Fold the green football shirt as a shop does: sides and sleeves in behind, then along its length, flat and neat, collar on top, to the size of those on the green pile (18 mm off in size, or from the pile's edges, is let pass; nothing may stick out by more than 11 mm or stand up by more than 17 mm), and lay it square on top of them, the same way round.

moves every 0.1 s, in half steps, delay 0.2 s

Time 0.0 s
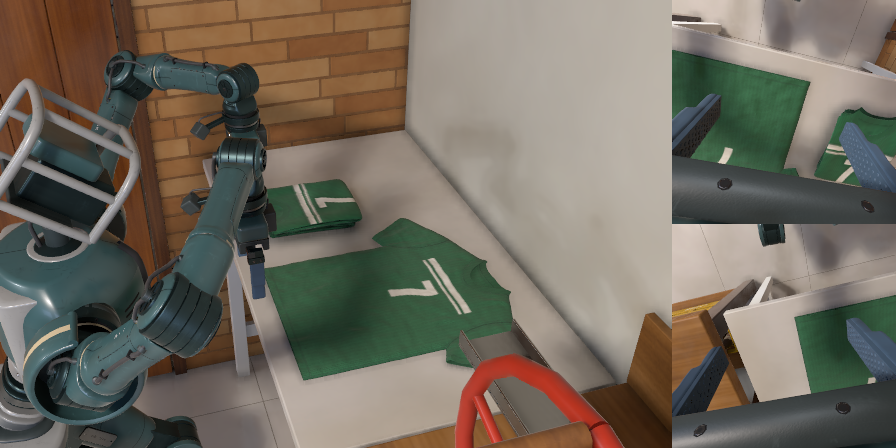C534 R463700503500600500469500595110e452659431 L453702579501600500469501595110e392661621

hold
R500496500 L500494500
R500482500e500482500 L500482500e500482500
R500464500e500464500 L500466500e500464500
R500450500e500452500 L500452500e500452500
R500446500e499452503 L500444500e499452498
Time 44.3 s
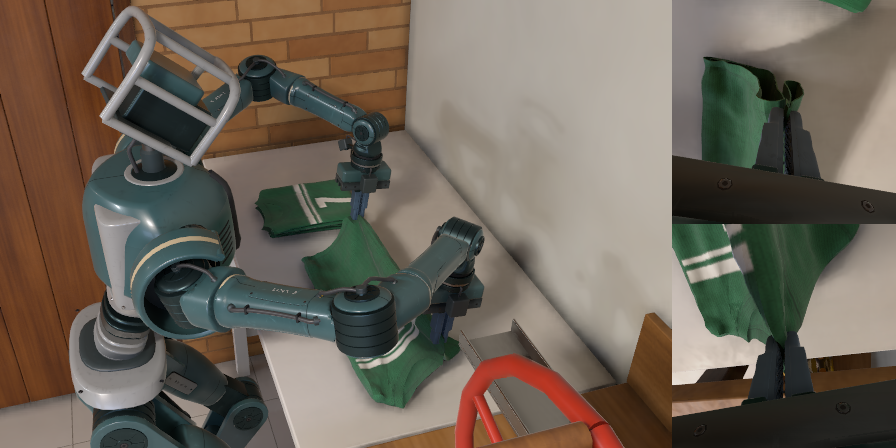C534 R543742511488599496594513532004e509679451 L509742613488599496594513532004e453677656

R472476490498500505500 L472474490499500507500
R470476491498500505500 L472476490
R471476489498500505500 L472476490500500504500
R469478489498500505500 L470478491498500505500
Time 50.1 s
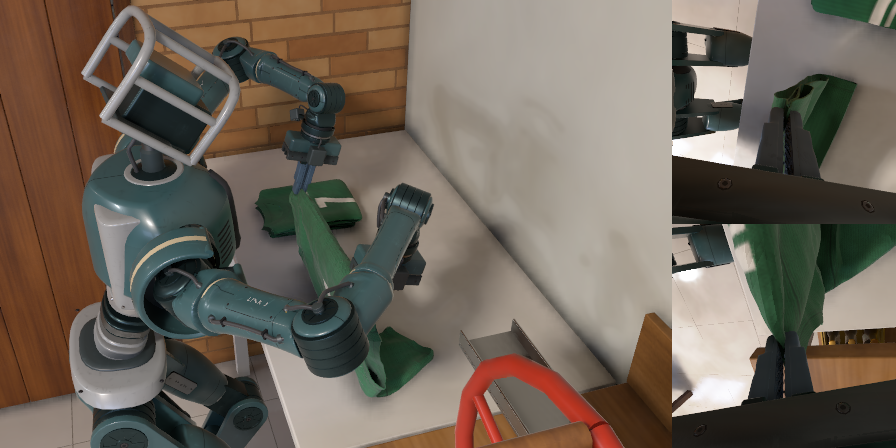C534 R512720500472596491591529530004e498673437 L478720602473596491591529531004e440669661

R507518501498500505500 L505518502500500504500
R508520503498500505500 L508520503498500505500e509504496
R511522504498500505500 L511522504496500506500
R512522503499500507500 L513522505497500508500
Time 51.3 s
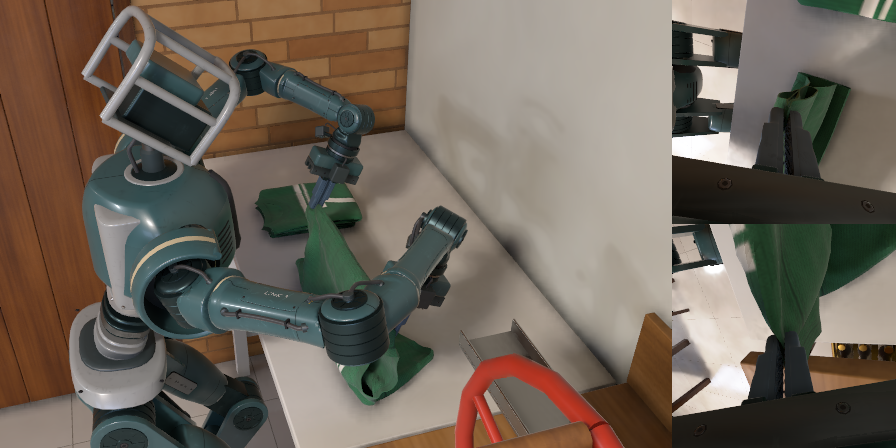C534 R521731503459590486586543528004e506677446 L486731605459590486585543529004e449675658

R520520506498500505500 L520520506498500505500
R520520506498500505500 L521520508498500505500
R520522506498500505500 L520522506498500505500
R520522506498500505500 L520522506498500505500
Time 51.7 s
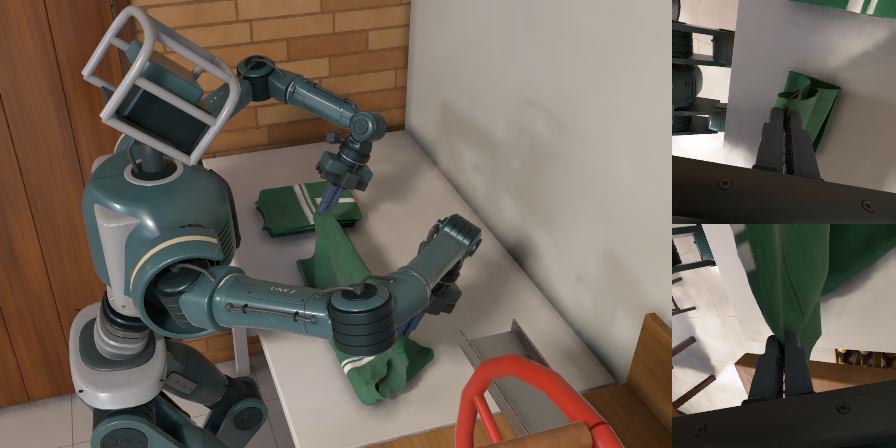C534 R525736505455588485584547528004e508678450 L491736607455588485583547528004e453678656

R520520506498500505500 L518522507498500505500
R518520507498500505500 L518520507498500505500
R516520506498500505500 L518518505500500504500e518506486
R515518504 L515518504500500504500e516504487
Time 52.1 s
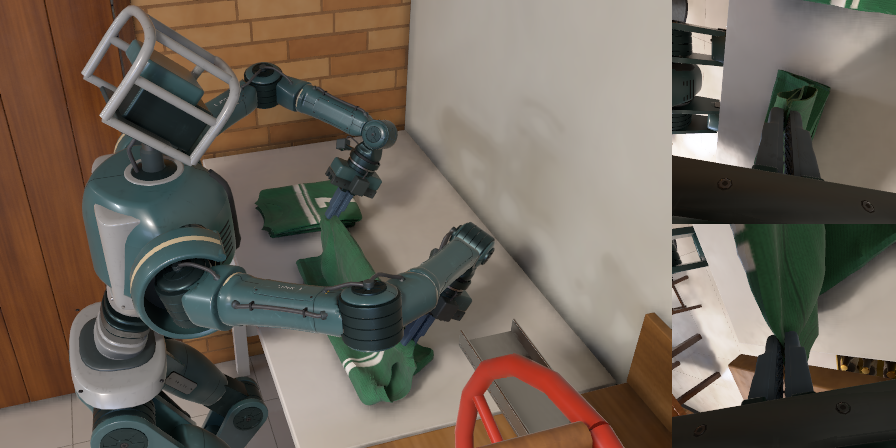C534 R530741506451586484581552527004e512681456 L495741608451586483581552527004e457682654

R512514503499500503500 L512514503
R511512504 L511512504499500503500
R508508503 L508508503
R505506502 L505506502
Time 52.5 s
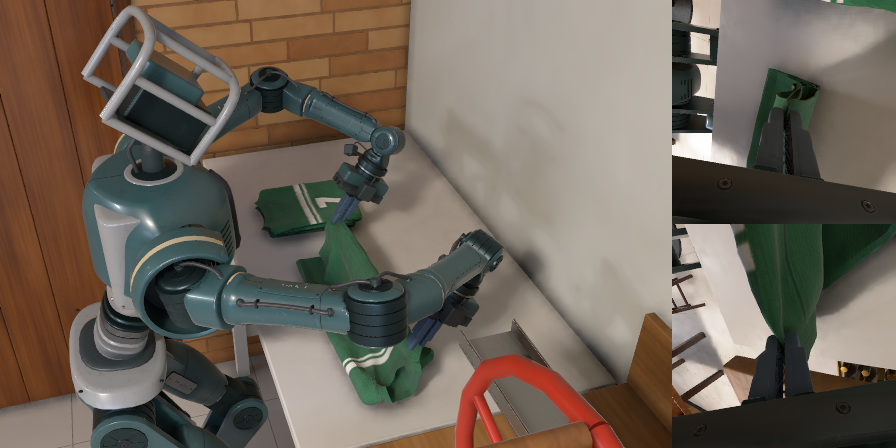C534 R532743507449584483580554527004e514682459 L498744609449585483580553527004e460683652

L503502501500500500500
R500502500499500503500
hold
R500500500
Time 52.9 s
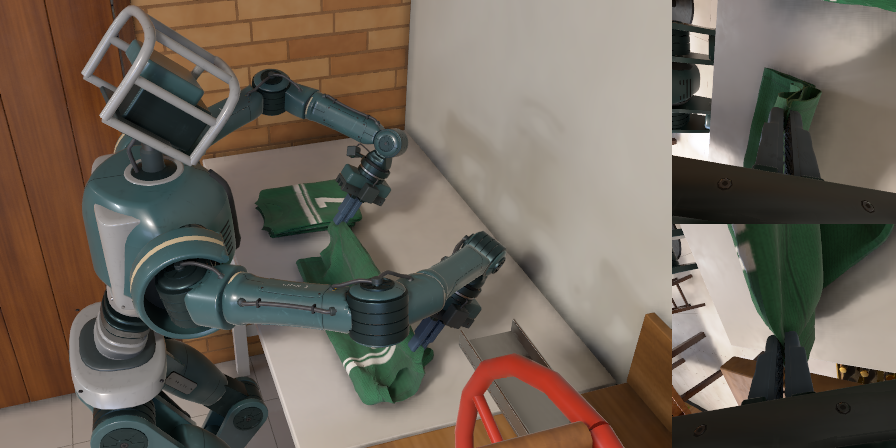C534 R533745507449584483580554527004e514683461 L499745609449584483580554527004e461684651

hold
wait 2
R502502499 L501504502499500503500
R504506500499500503500 L503506501498500505500
R505512502499500507500 L505512502497500508500
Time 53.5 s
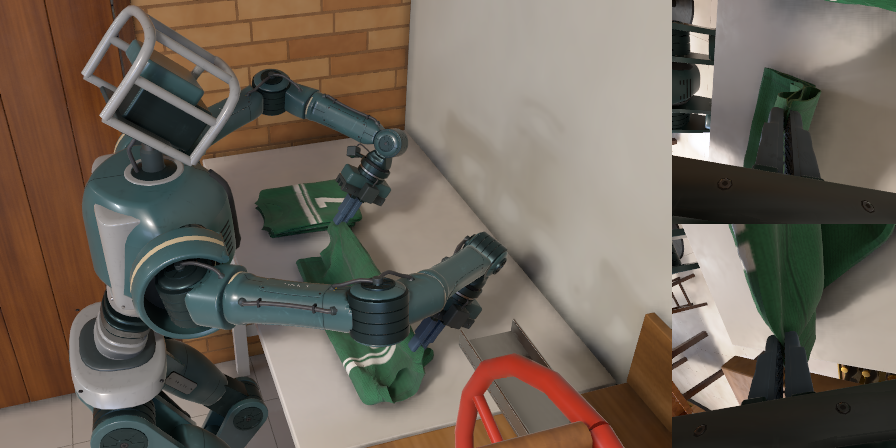C534 R533745507448584483579555526004e514683461 L499745609449584483580554527004e461684651

R508516503498500510500 L510516502497500508500
R512520503496498511500 L512520503498500510500
R515522504494498511500 L514522503497500512500
R516526506496500511500 L515524504497500512500
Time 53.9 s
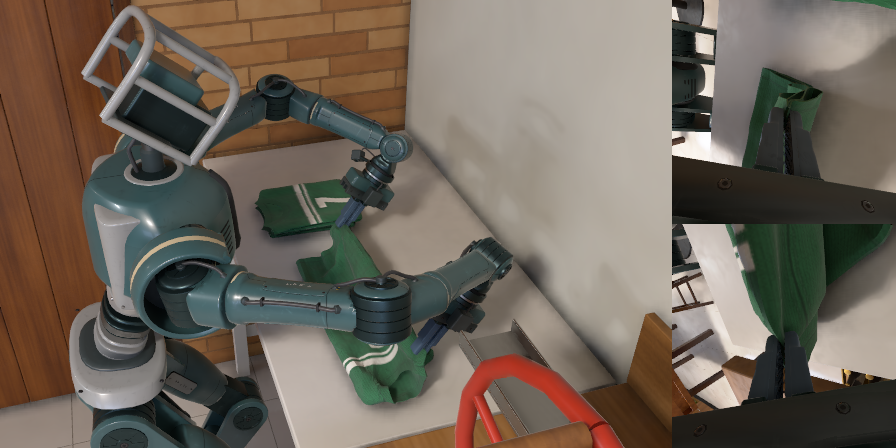C534 R535747508444581482577559526004e516685464 L500747610444581481577559526004e463686649

R518526505498500510500 L518524507498500510500
R519524505498500505500 L518522507
R520520506 L520522506
R521520508 L521520508
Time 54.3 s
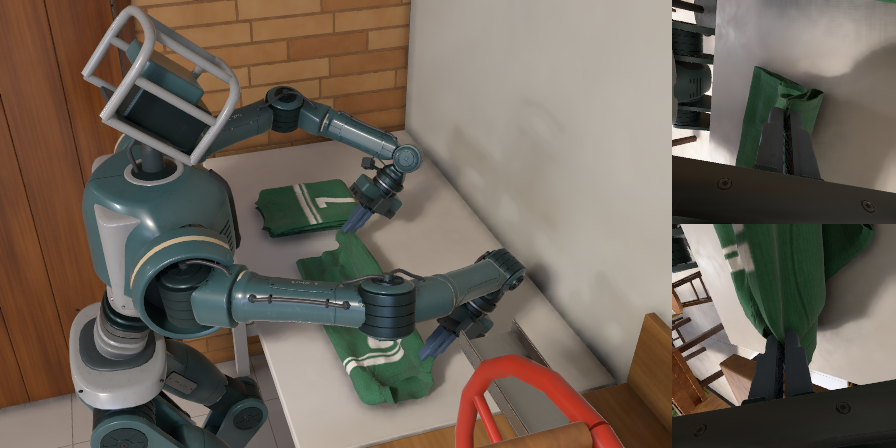C534 R539753509438576479572565524004e518691473 L504753611438576479572565525004e468692643

R523520508501500497500 L523520508501500497500
R525518507502500495500 L526520509500500496500
R526516509502500495500 L526518509502500495500
R526518509502500495500 L526518509502500495500
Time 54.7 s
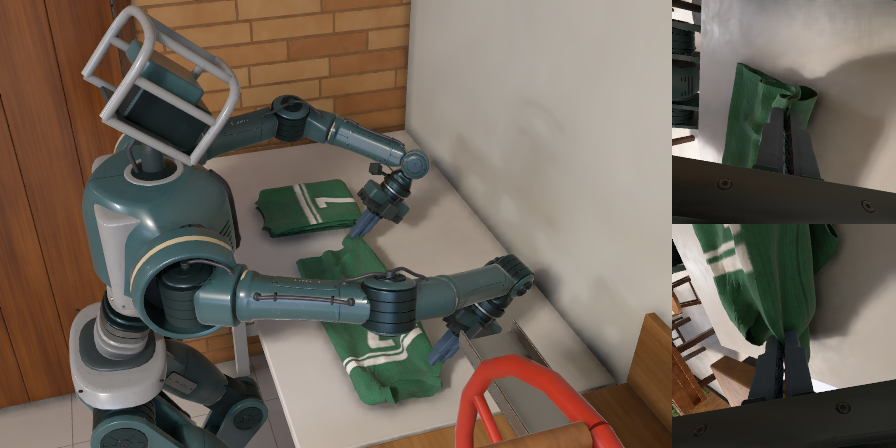C534 R543756510439576479572565524004e519694478 L508756613439576480572564525004e471695641

R526520509501500493500 L526518509503500492500
R525518507502500490500 L525518507502500490500
R523518508502500490500 L523518508502500490500
R523518508504500489500 L523518508504500489500e508498488
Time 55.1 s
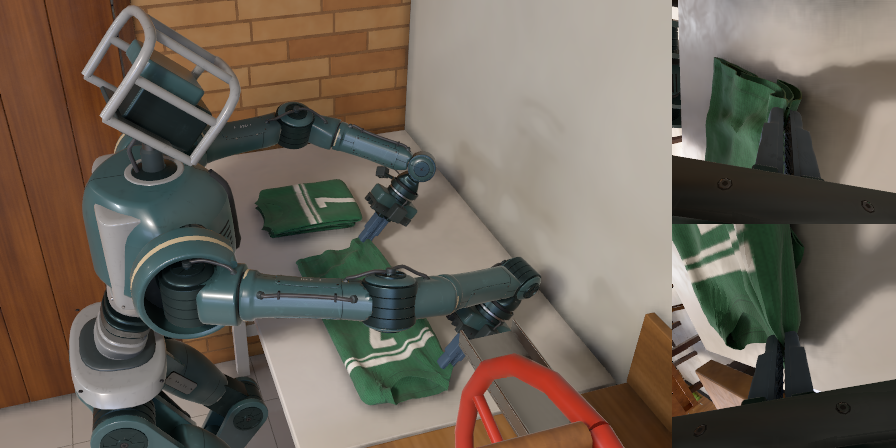C534 R548760512442579481575561525004e519696483 L514760615442579481575561526004e473697637

R521518508503498488500 L521518508504500489500
R518514507503500488500 L518514505503502488500
R513514505502500490500 L513514505502500490500
R512510502503500492500 L511508504503500492500
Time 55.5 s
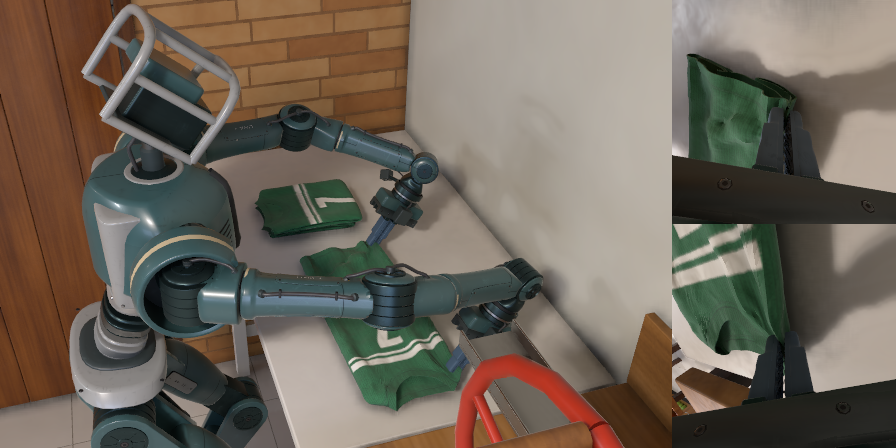C534 R553764514450585483580553527004e519697486 L518764616449584483580554527004e474698634

R507506501 L507506501502500495500
hold
hold
hold
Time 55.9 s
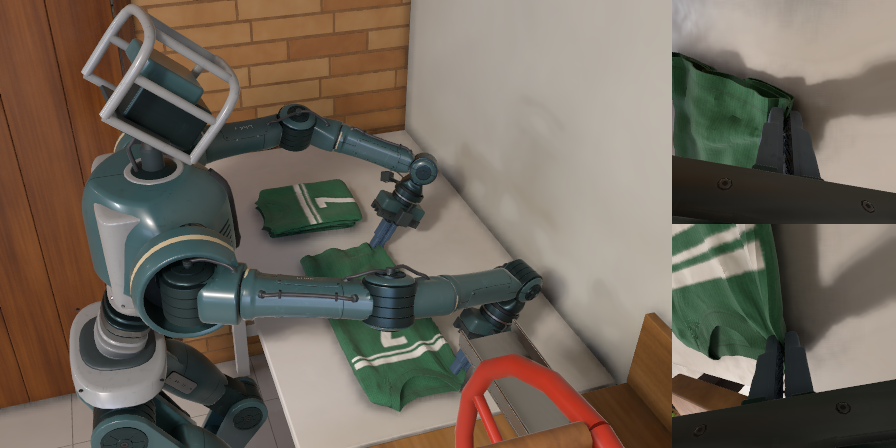C534 R555765514453587484582550528004e519698485 L520765617453587484582550528004e474698635

L500500500
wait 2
R502498499502500495516 L500498500501500497516
R502494499503500492528 L500494500503500492528
R500492500502500490500 L500492500504500489500
R501492502502500490528 L503492501502500490526
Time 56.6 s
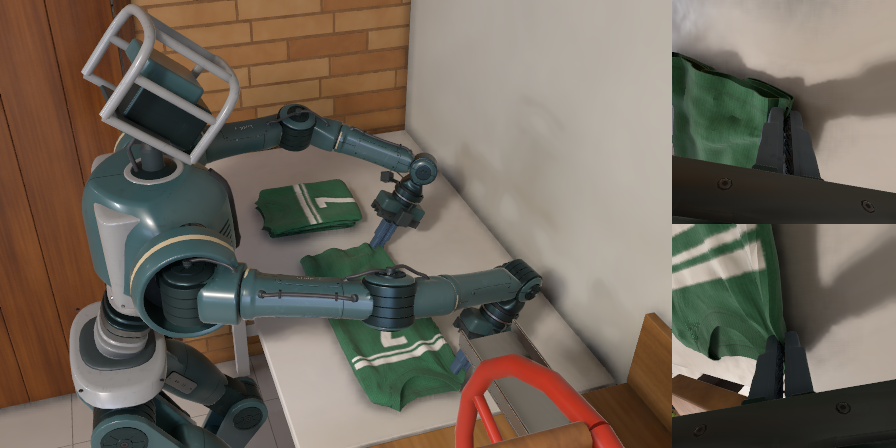C534 R555765514453587484582549528005e519697484 L520766617453587484582549528007e474698635

R503492501504500489500 L503492503502500490500
R504490500505500487518 L503492501503500488516
R503488501505500487500 L503490501504500485500
R501488502505500487505 L503488501505500487505
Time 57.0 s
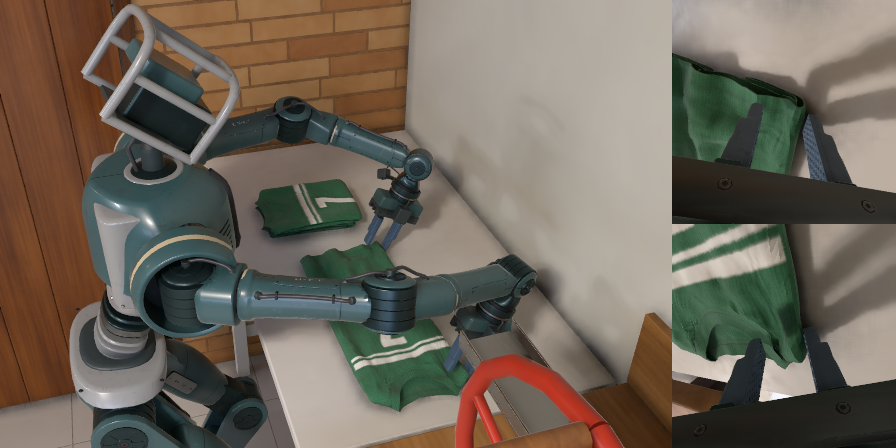C534 R555764515460591486586542529041e519694479 L520764617459590486586543529042e472695639

R503486501505500487500 L503486501505500487500
R503486501503500488500 L503484501505500487500
R501490502503500492500
R500496500 L500496500
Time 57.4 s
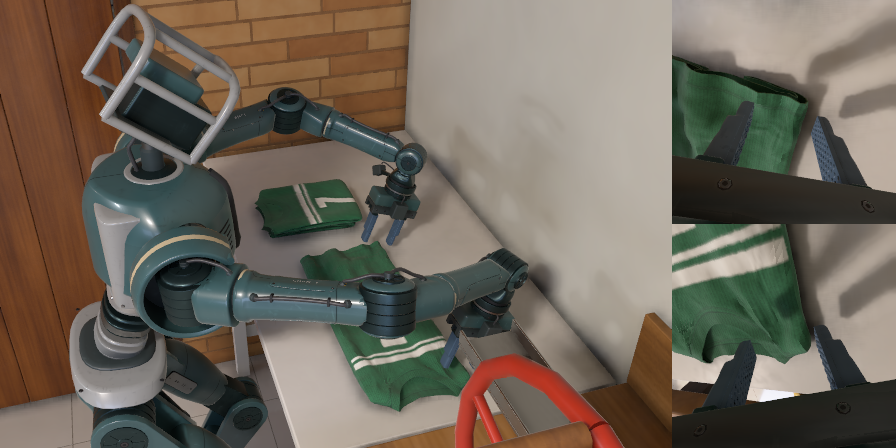C534 R556761515470595490590532531055e518690471 L521761617470595490590531530055e468690644

hold
hold
R500500500
hold
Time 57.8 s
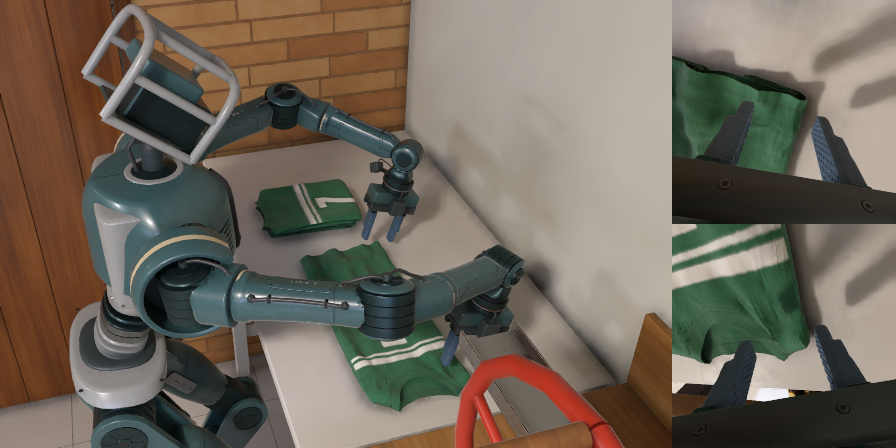C534 R556760515473596491591529531055e518689470 L521760617472596491591529530055e467689645

R500498500 L500498500499498498500
R500494500 L500492500501496497500e494484502
R500486500501496497500e498484494 L498484501502494495503e492480506
R500478500502494495500 L497474497506494493500
R501470502504494494503 L497466497507490491503
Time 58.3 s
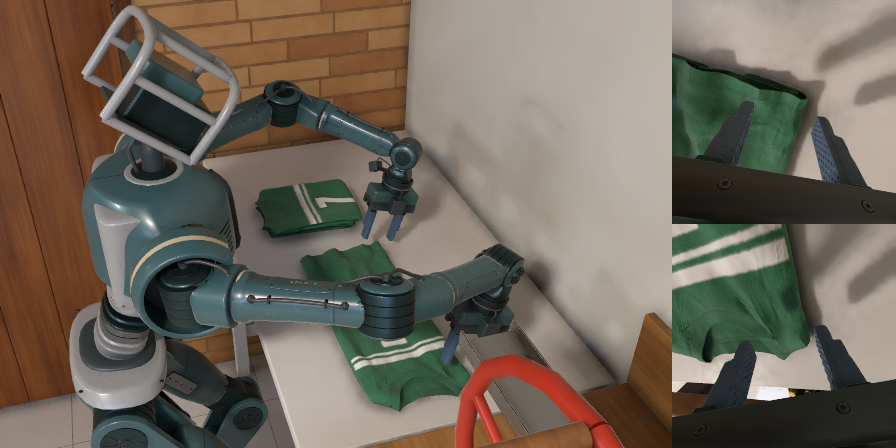C534 R556759515473596491591529531055e518689470 L521759617474596491590528532055e467688645

R499468503506492493500 L495460493506488489500
R499464503507490491500 L494460492507484486500
R498464505507490491500 L491466489509480485500
R498468505508486492500 L487476484508476488500
